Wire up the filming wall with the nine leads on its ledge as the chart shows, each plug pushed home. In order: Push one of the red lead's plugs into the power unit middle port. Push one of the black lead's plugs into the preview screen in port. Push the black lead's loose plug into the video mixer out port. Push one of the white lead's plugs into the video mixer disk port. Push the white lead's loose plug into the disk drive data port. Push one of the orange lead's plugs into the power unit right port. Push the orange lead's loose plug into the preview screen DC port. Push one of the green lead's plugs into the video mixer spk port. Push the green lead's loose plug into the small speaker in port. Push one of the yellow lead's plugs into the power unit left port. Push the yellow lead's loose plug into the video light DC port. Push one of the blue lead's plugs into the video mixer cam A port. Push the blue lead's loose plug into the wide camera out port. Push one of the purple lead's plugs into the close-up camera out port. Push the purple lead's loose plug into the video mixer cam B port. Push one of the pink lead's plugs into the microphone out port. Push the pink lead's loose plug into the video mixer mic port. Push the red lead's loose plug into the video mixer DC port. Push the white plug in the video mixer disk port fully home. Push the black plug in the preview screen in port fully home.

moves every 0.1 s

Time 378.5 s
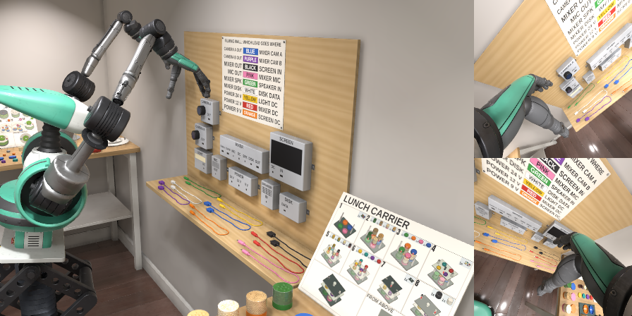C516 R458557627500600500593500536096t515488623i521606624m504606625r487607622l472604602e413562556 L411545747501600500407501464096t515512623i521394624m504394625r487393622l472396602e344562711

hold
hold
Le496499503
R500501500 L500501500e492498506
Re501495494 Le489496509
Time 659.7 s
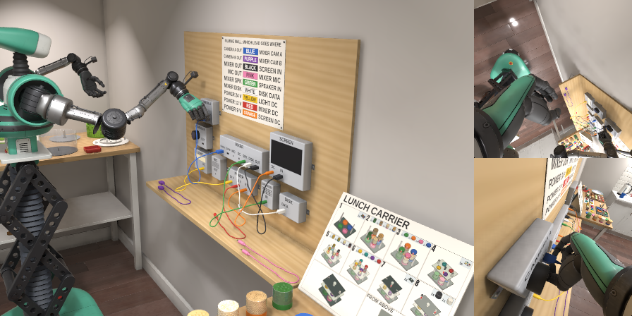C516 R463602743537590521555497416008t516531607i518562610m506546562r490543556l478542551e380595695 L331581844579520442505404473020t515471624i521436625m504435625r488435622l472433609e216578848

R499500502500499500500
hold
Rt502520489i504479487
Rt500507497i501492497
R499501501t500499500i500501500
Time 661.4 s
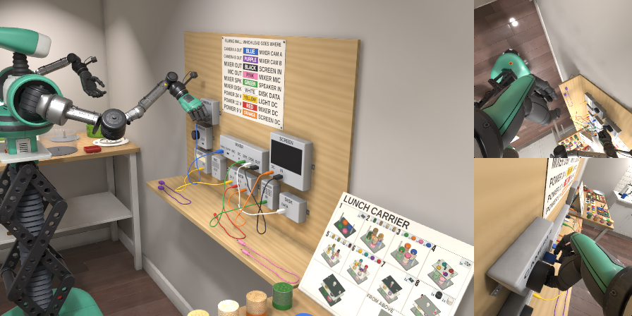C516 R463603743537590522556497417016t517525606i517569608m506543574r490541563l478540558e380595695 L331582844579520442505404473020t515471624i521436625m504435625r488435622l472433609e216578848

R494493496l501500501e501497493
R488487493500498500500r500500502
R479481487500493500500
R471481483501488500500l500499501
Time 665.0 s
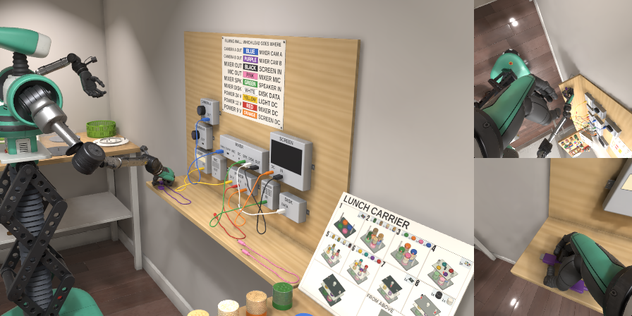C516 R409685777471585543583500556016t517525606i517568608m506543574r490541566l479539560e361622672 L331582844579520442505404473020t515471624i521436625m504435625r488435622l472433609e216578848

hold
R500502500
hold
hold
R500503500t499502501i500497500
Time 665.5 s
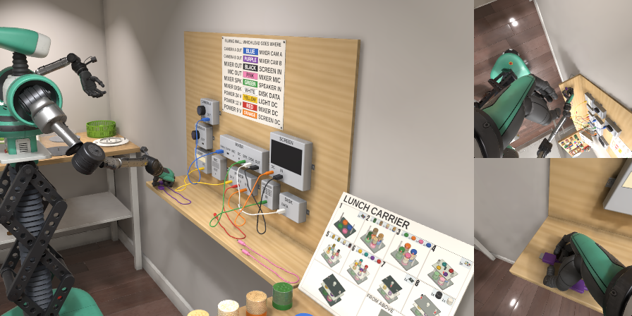C516 R409685777471585544583500555016t518525606i517568608m506543574r490541566l479539560e361622672 L330581844579520442505404473020t515471624i521436625m504435625r488435622l472433609e216578848

Rt500505501i501495500
hold
R500504500i501495500
Rt499503500i500495500
Rt499500500i499500500
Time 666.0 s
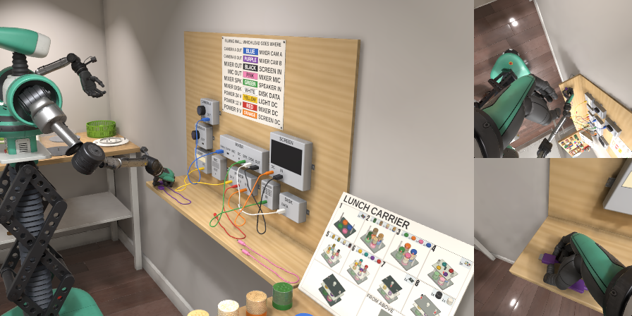C516 R409685777471585544583500555009t519529607i518562608m506543574r490541566l479539560e361622672 L330581844579520442505404473020t515471624i521436625m504435625r488435622l472433609e216578848

Rt499508497i501491496m500500499r500500499l500501498
R499502500t501518492i504483490m500500497r500500497l501500497
R499493500t502524488i505478486l501500497
R499483500t502524487m500500497r500500497l501500497
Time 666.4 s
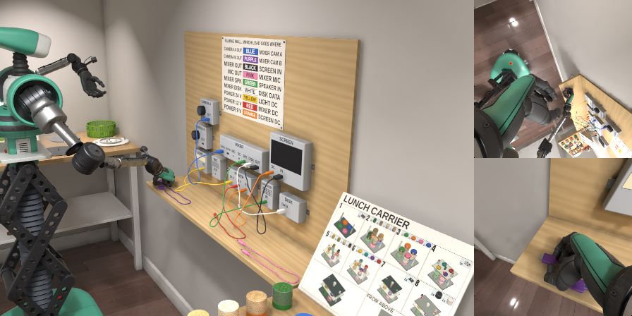C516 R409685777471585543583500556008t519530607i518561608m507543571r490541563l479539557e361622672 L331582844579520442505404473020t515471624i521436625m504435625r488435622l472433609e216578848

R500472500t502523487i505478486m500500497r500500497
R500470499t501519490i504482489m500500497l501500498
R500479500t500514493i503486492m500500497r499500497l500500498
Rt500513494i503487493m500500497l500500498
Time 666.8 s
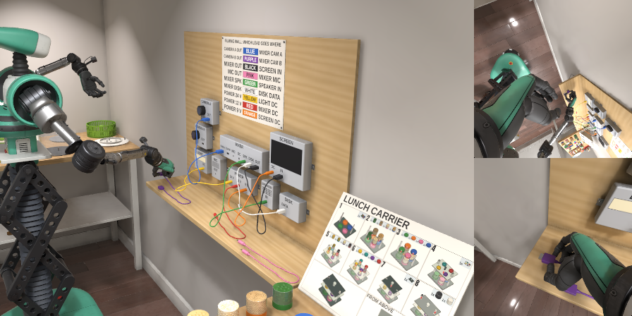C516 R409674777471585543583500555007t519530607i518561608m507543567r490540560l479539554e362620669 L330581844579520442505404473020t515471624i521436625m504435625r488435622l472433609e216578848

R500499501500500500500t499511494i502488493m500500497r500501497l500500498
R500500501m500500497l500501498
Rr500501498
hold
Rm500501499r499501499l500501499
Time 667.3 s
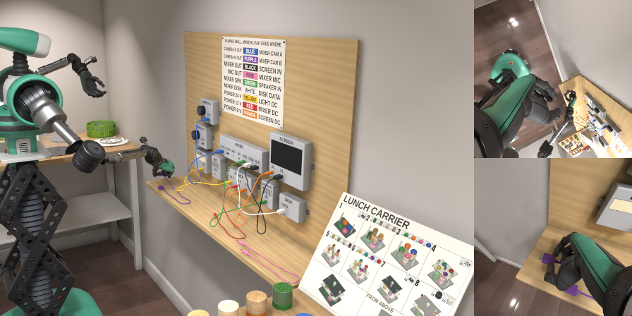C516 R409674777471585543583500555007t519530607i518562608m507543564r490541557l479540552e362620669 L331581844579520442505404473020t515471624i521436625m504435625r488435622l472433609e216578848

R499500499
hold
hold
hold
R503494496500505500500
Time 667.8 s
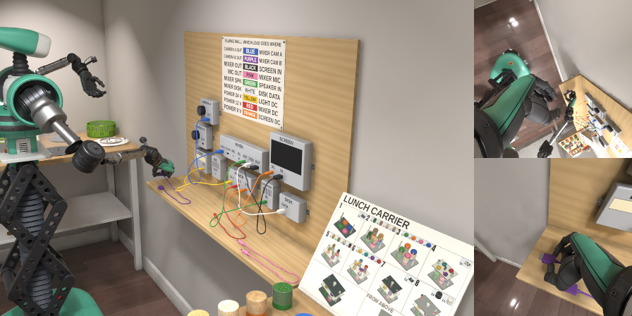C516 R409674777471585544583500555008t519530607i518562608m507544563r490542556l478541551e362620669 L331581844579520442505404473020t515471624i521436625m504435625r488435622l472433609e216578848

R506489493500511500500e498498491
R508485489500515500500
R509483488500517500500
R510482488501518500500t500512494i503486493r500501499l500501500
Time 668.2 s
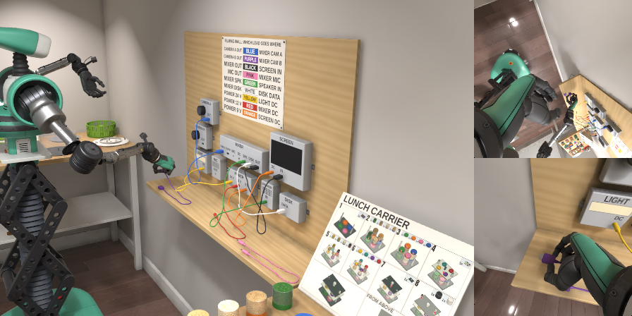C516 R412670774479585548591500541008t519530607i518562608m507544563r490542556l478541551e360620665 L331582844579520442505404473020t515471624i521436625m504435625r488435622l472433609e216578848

R510482488501518499500t500515492i503484491m500501500
R510482487500518499500t501517491i504482489
R510481488500518500500t501519489i501480487
R510482488500518500500t502522487i500479485
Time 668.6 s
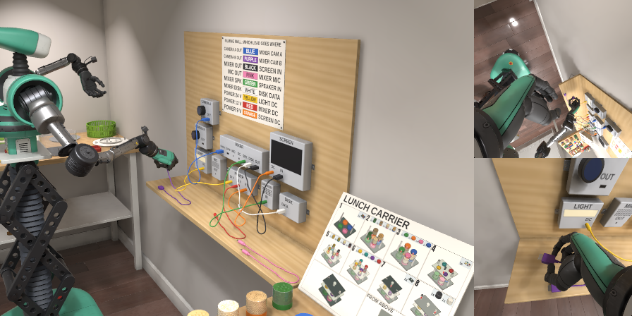C516 R417662769493585552599499515008t518530607i520561609m507545563r490543556l478542551e357622663 L331581844579520442505404473020t515471624i521436625m504435625r488435622l472433609e216578848

R510482488500518500500t503524485i504477483
R510482488500518500500
R510482488500518499500
R510482488500518499500
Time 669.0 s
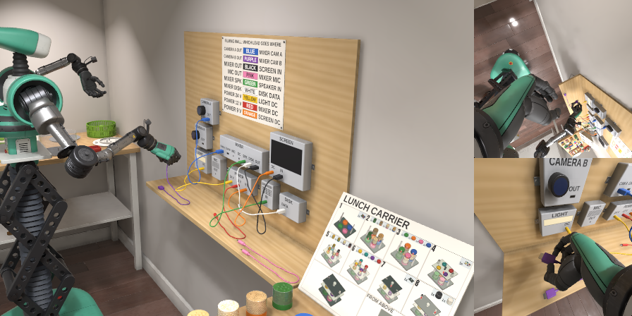C516 R423653763509585552599498485008t519530607i518561609m507545563r490543556l478542551e356624665 L331581844579520442505404473020t515471624i521436625m504435625r488435622l472433609e216578848

R510482488500518500500
R510481488500518500500e505500511
R510482488499518500500
R510482489499518500500
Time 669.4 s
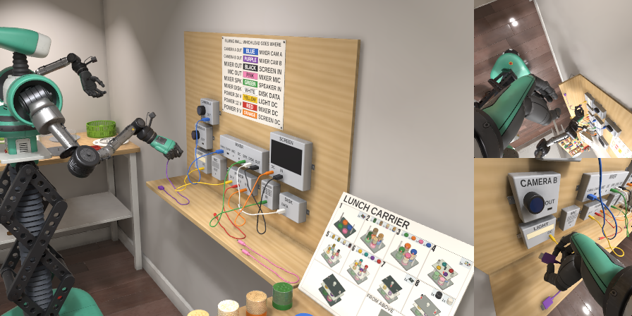C516 R428645758523585548591498460008t519530607i518561609m507545563r490543556l478542551e357624669 L331581844579520442505404473020t515471624i521436625m504435625r488435622l472433609e216578848

R510482489500518500500
R511482488500518500500
R511482488499518500500
R511482489499518500500
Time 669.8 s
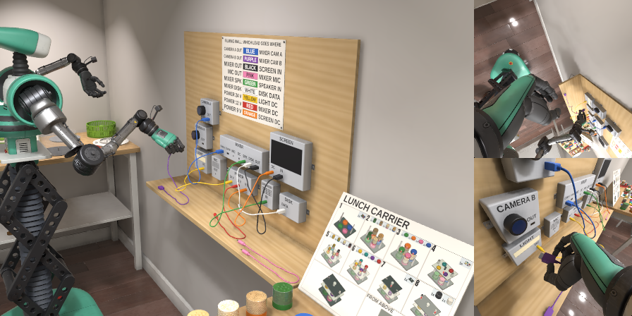C516 R432639753533585541580498440008t519530607i518561609m507545563r490543556l478542551e360625676 L331582844579520442505404473020t515471624i521436625m504435625r488435622l472433609e216578848

R511482488499518500500
R512483489500518499500
R514485492500517499500t502522486i505478484m500500499e512491519
R520492499499513500500t501520488i504480487
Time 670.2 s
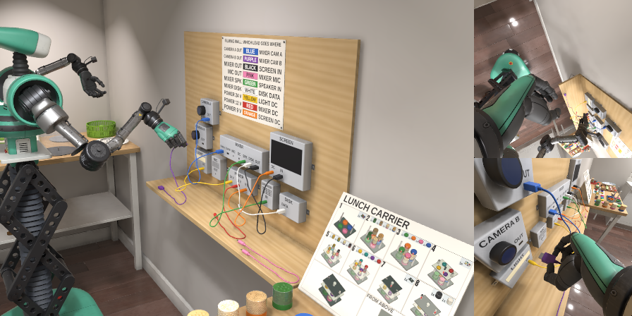C516 R439631748544585530559497419008t519530607i518561609m507545563r490543556l478542551e364622685 L331582844579520442505404473020t515471624i521436625m504435625r488435622l472433609e216578848

R526499506499509500500t500516491i503484490m500500498r500501499l500500499
R526505510500505500500t500512493i503487492m500500499
R522506511t500515492i502484491
R512504507t501517490i502482488m500500501
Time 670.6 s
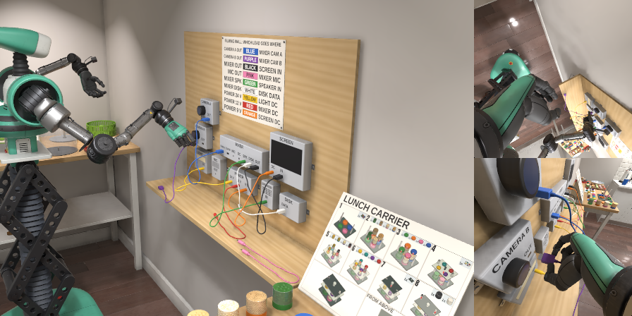C516 R448632751546585525552497414008t519531607i520561609m507545561r490544555l477542550e367619694 L331582844579520442505404473020t515471624i521436625m504435625r488435622l472433609e216578848

R504502503t501519489i499480486r500500501
Rt503519489
Rt503514492i501484490m500500499r500500499
Rt502511494i501488493r500500499
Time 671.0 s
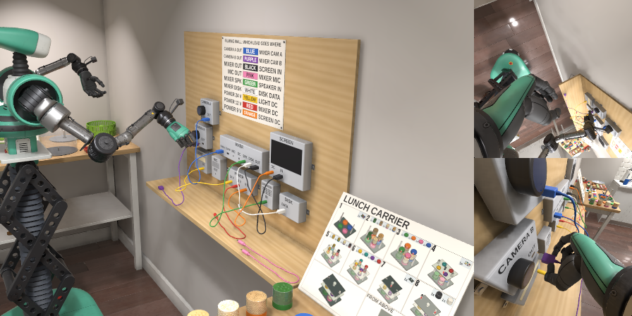C516 R450632752547585525552497414008t519531607i521561609m507545562r490544555l477542550e367618695 L330581844579520442505404473020t515471624i521436625m504435625r488435622l472433609e216578848

Rm499500500
Ri498487492m500500501
hold
Ri503488493r500500501l501500501
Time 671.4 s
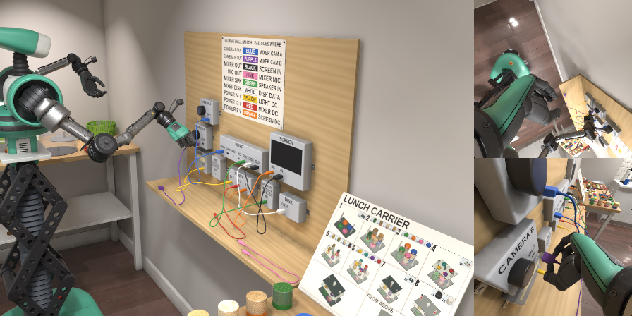C516 R450633752547585525552497415008t520530607i518561609m506545562r490544555l477542550e367618695 L331582844579520442505404473020t515471624i521436625m504435625r488435622l472433609e216578848

hold
hold
R502499501498498502500
R505499502496495504500
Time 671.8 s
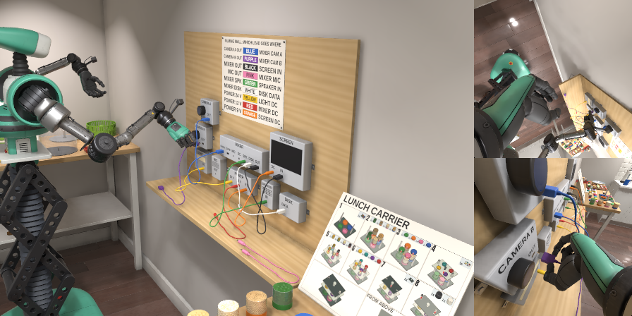C516 R450633752546585525552497415008t520530607i520561609m507545562r490544556l478542551e368618695 L331581844579520442505404473020t515471624i521436625m504435625r488435622l472433609e216578848

R505499503495494504500
R505500502496494503500
R503500501498496502500
hold
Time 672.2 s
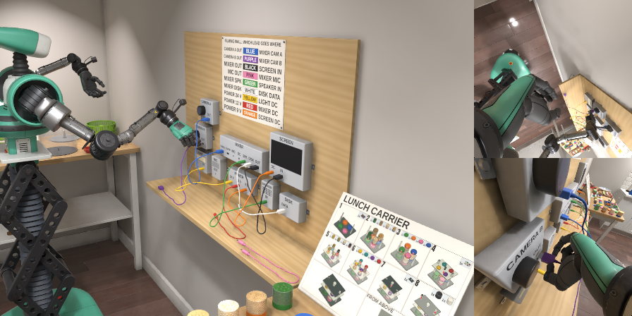C516 R452633753540589523559495420008t520530607i520561609m507545562r490544556l478542551e369616696 L331582844579520442505404473020t515471624i521436625m504435625r488435622l472433609e216578848

hold
R500499500500502501500
R500500501500503501500
R500500501500504501500
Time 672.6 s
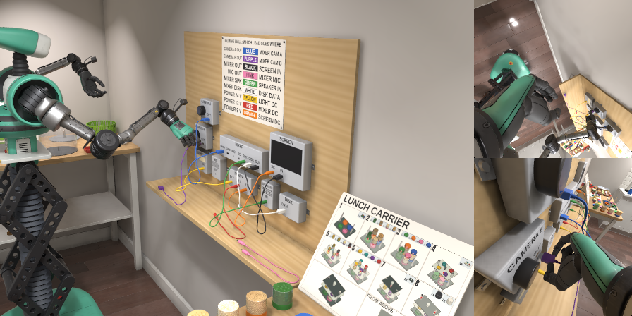C516 R452633753539589523558495419008t520530607i520561609m507545562r490544556l478542551e369616697 L331581844579520442505404473020t515471624i521436625m504435625r488435622l472433609e216578848

R500500501499504502500
R501500501500503502500
R502500501500503501500
R503500501
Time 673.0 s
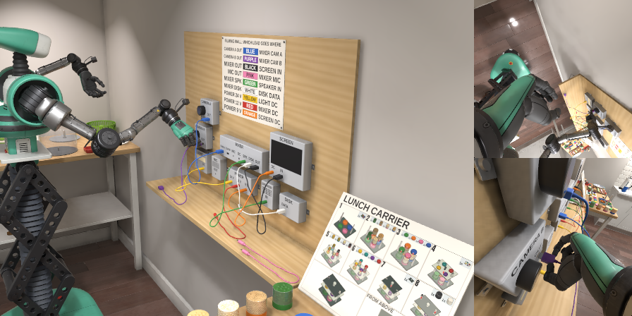C516 R452633753538590520554496416008t520530607i520561609m507545562r490544556l478542551e370614700 L331582844579520442505404473020t515471624i521436625m504435625r488435622l472433609e216578848

R503499503
R503500502
R502499501t501512494i501486492
Rt501514493i501484491
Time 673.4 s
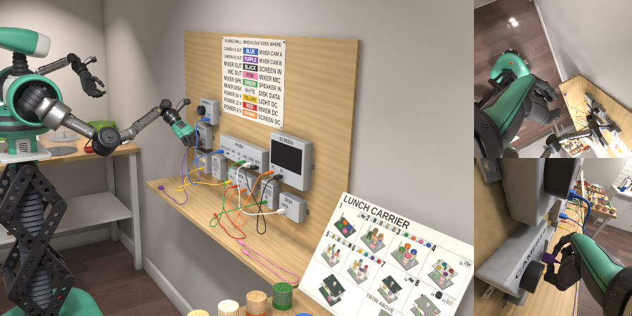C516 R453633754539590520553496415008t520530607i519562609m507545562r490544556l478542551e370614701 L330581844579520442505404473020t515471624i521436625m504435625r488435622l472433609e216578848

Rt502517491i503482489
Rt502519489i501480486
Rt503521488i499478483
Rt503519490i503480487
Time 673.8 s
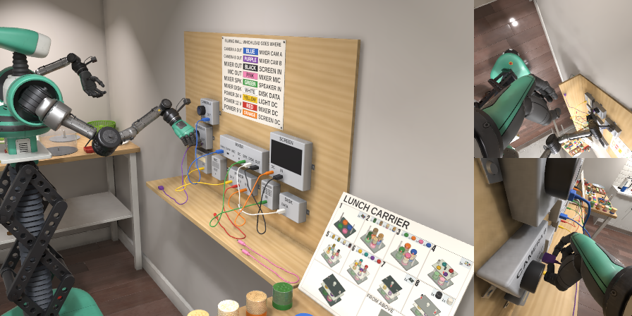C516 R453633754539590520553496416008t519530607i518561609m507545562r490544556l478542551e370614702 L330581844579520442505404473020t515471624i521436625m504435625r488435622l472433609e216578848

Rt503522487i505479485
Rt503524486i506477484
hold
hold
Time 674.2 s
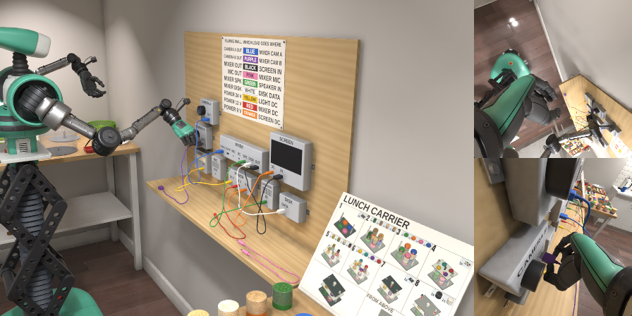C516 R453633754539590520554496416008t520530607i518561608m507545562r490544556l478542551e370614702 L330581844579520442505404473020t515471624i521436625m504435625r488435622l472433609e216578848

hold
R502500499
hold
R503500499
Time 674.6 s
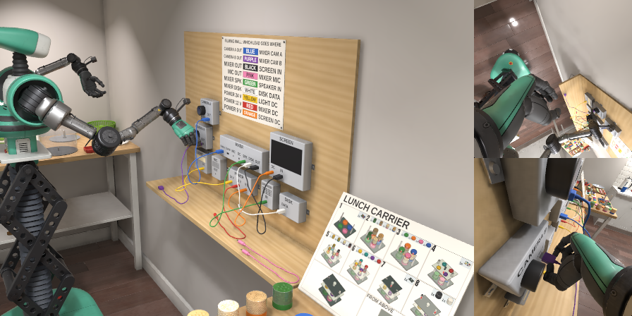C516 R453633754539590520554496416008t520530607i518561608m507545562r490544556l478542551e370614702 L330581844579520442505404473020t515471624i521436625m504435625r488435622l472433609e216578848

hold
hold
R503500500
R503500499
R502500498
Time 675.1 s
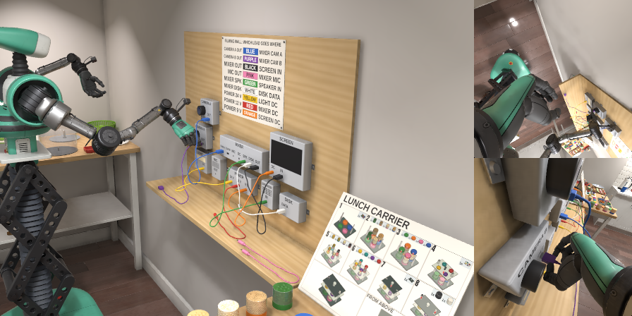C516 R453633754539590520554496416008t520530607i518561608m507545562r490544556l478542551e370614702 L330581844579520442505404473020t515471624i521436625m504435625r488435622l472433609e216578848

hold
R501501498
R499501499
R500500499
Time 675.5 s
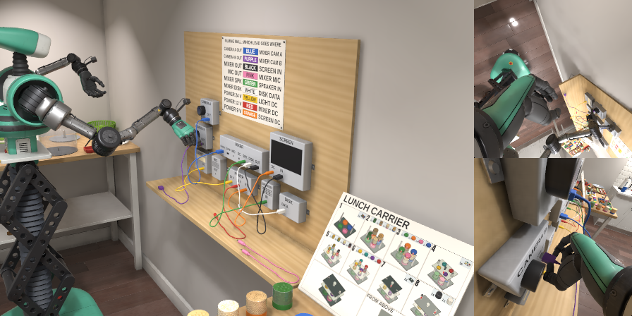C516 R453633754539590520554496416008t521531607i518561608m507545562r490544556l478542551e370614701 L330582844579520442505404473020t515471624i521436625m504435625r488435622l472433609e216578848

R502500499
R503499500t501521488i505479486
Rt501523486i505478484
R502500501
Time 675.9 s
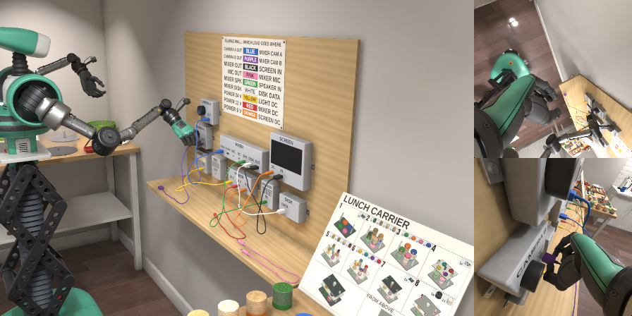C516 R453633754539590520553496416007t520531607i518561608m507545562r490544556l478542551e370614702 L330581844579520442505404473020t515471624i521436625m504435625r488435622l472433609e216578848

R501500501
R500498500t501523487
hold
hold
